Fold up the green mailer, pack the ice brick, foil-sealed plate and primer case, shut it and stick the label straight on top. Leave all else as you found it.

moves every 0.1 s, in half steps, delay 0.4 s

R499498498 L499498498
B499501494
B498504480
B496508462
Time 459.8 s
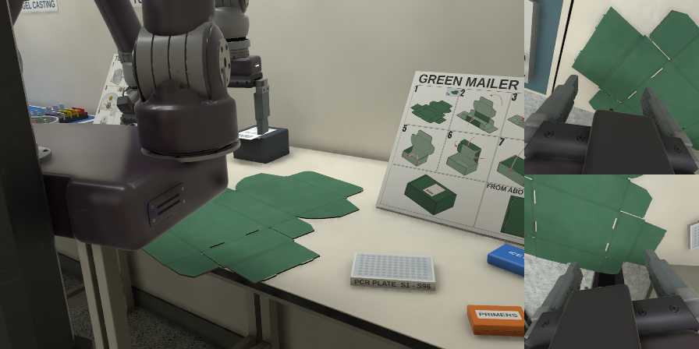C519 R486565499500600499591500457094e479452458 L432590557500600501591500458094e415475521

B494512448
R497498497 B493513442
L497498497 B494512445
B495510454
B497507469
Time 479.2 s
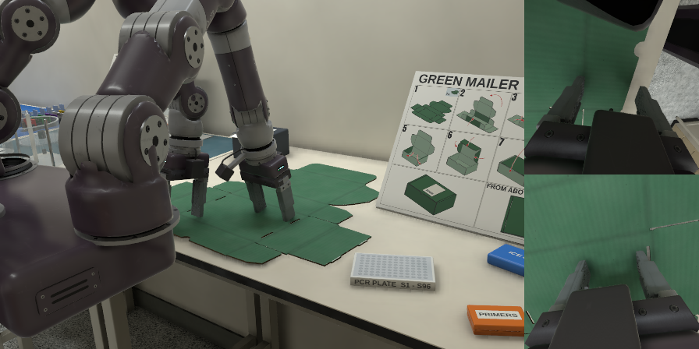C519 R501616519515598515572500431070e479500477 L453611512491599490432487428076e435491505

L509500508507500493500
L510496510
L509484511
L513472513
L519466518
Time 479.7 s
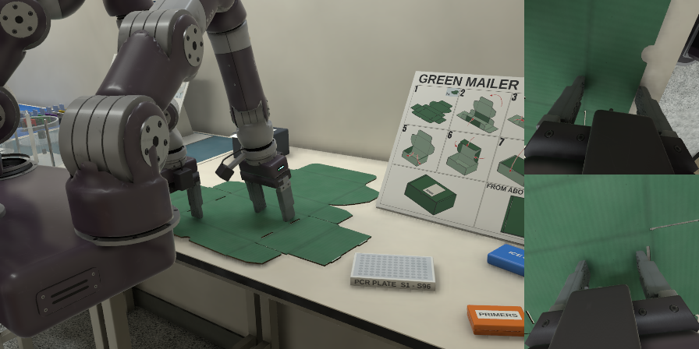C519 R501616519515598516572500431070e479500477 L454614513506600507432509428077e434490501

L524464521
L529462525
L534466528
R503502502500500500500 L493516493499500502500
hold
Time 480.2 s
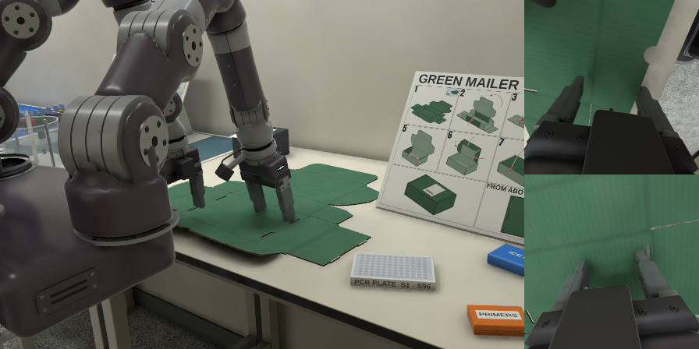C519 R501616520515598516572500430070e479500477 L455607515504600506431507428079e432485501

hold
hold
hold
R499504497 L492504494498502499500
R499508497 L485512490497502501500
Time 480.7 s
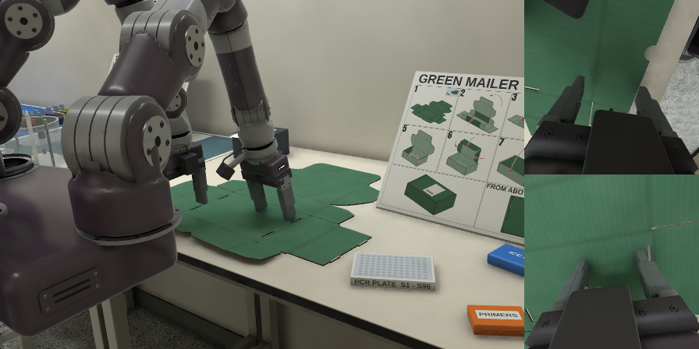C519 R501615520515598515572500430070e479499477 L456607516504600505431507428076e431485501

R499512497 L488522489496502502500
R499516497 L493528493
L498526499500500500500
L502520501502500497500
L503510502505500496500
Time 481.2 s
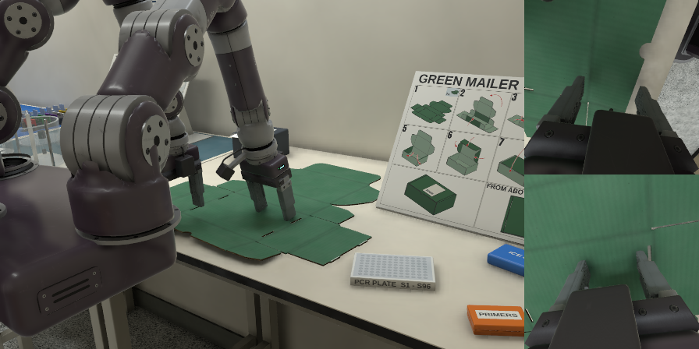C519 R501616520515598516572500430070e479500477 L454609514503600504430505429076e433487502

L505504503506500495500
L505498506
L507496507
L505490506
L504482505
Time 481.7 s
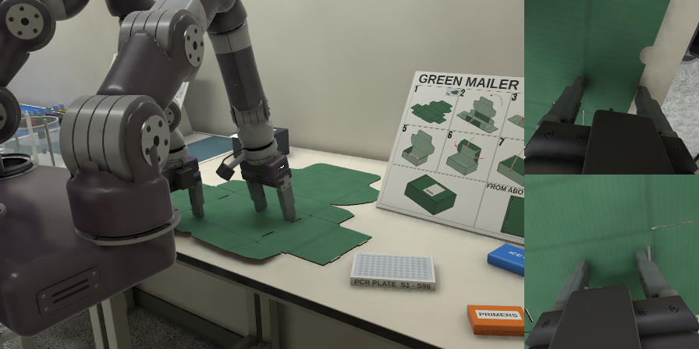C519 R501616520515598516572500430070e479500477 L454614514506600506430509429076e434490502

L505478506
L507476507
L510474510
L510476510
L508486506
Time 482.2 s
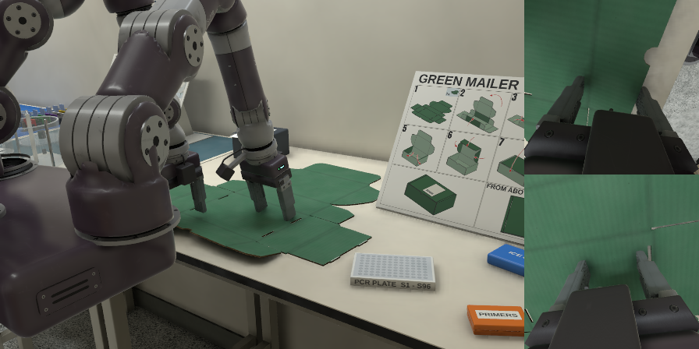C519 R501616520515598516572500430070e479500477 L455611515506600507430509429077e433488502

L505494503
hold
hold
R499520497 L507494505
R499522497 L509488508
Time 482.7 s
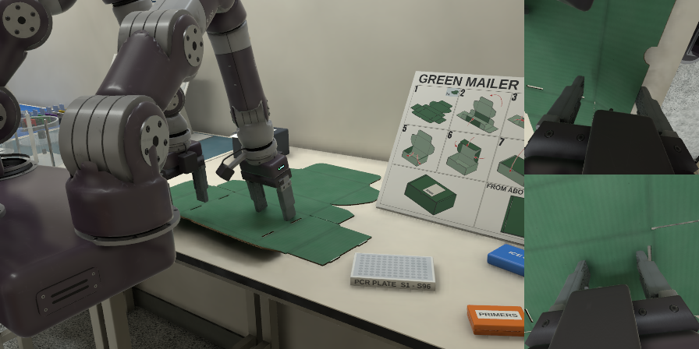C519 R501616520516597516571500430070e479500477 L456607517506600507430509429077e431485501

L514484512
L515482513
L517480514
L519480518
L521482519
L521486519
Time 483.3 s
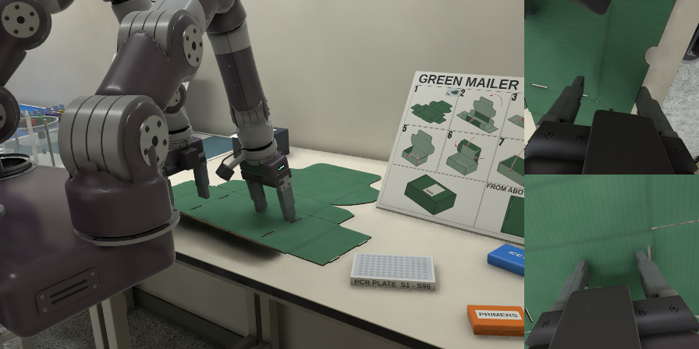C519 R501616520516597516571500430070e479500477 L458604518506600506430509429078e430484501

L523492523
L526496525
L530504527
L529510529501500498500
L530510530
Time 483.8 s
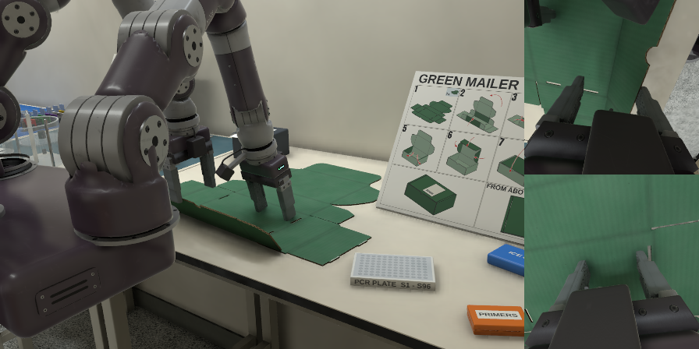C519 R501616520516597516571500430070e479500477 L461600522506600506430508429078e429483502

L532508531
L532510531500500500500
L530516530499500502500
L529522529497500501500
L525524524497500501500
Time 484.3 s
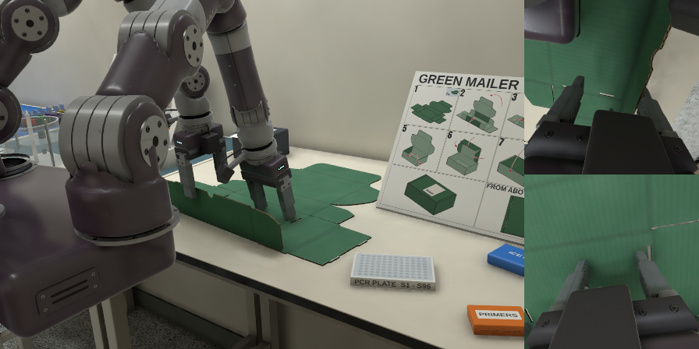C519 R501616520516597516571500430070e479500477 L468601528506600506430508429077e432487506

L514514515
L505498503
L493480493
L482464483
L471460471500500500500
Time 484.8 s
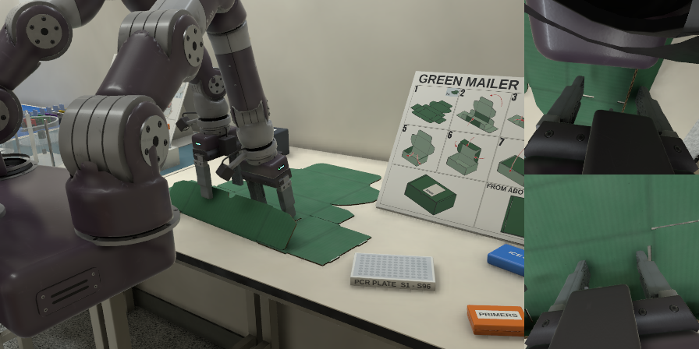C519 R501616520516597516571500430070e479500477 L475605535503600503430504429078e437494511

L463462462498500503500
L456462458497500505500
L458466459494500505500
L473480472
L491494489498500503500
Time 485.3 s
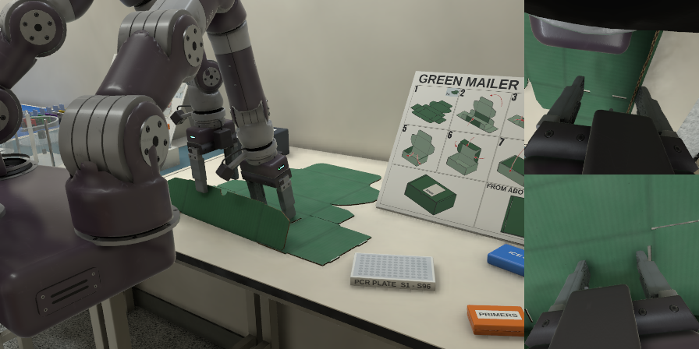C519 R501616520516597516571500430070e479500477 L470598530504600503429505429077e431486505

L498500499
hold
hold
hold
L501500503
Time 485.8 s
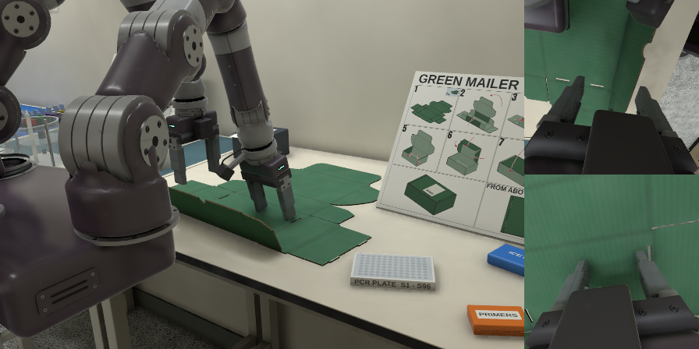C519 R501616520516597516571500430070e479500477 L463593523501600501430501429076e427481502

L502502504
hold
hold
hold
L454490503500482500460
L408482507500466500460
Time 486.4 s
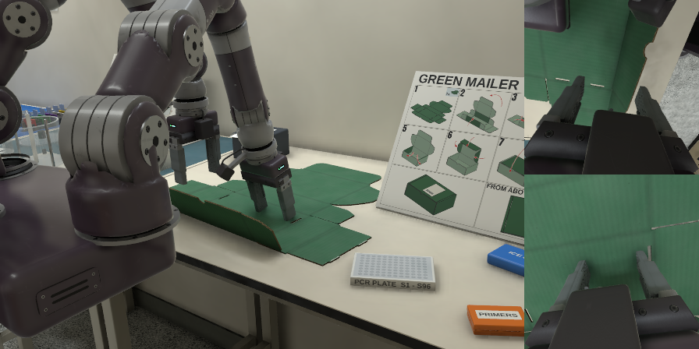C519 R501616520516598516571500430070e479500477 L463593524500600501429501429076e427481502

L392482509500460500460
L398494508499460502470
L426534505499464502500
L459576503499470502500
L490598508501476503500e559560562
L508598517502480501500e564572566
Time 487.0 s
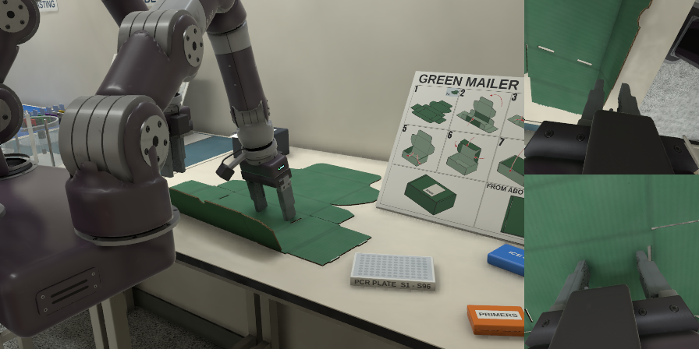C519 R501616520516597516571500430070e479500477 L445590525501600501448501414008e414474501

L508562534500484500500e533552551
L501522549500486500500e500526536
L502502550502480497500e489510524
L511500544503472495500e492508519
L527500542501466491500e496510517
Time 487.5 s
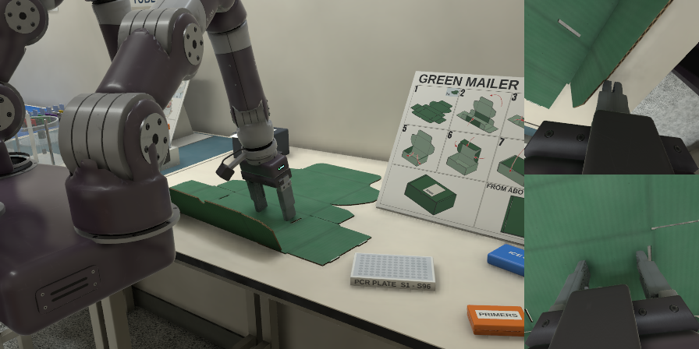C519 R501616520515598516571500430070e479500477 L438611528500600500471500404002e424488516

L542500538498462489500e499512516
L549500528491460489500e504514515
L552498516487460491500e509516511
L556500499487462498500e522516503
L558500486487462508500e534516492
